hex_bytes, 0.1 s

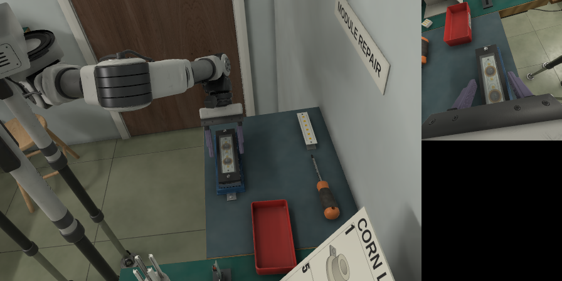R -71 709 670, 1 77 -64, -100 -1 -2, 69. Camera 759, -11 70 71, 99 16 0

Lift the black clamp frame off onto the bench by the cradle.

7FB8058028008008006F6
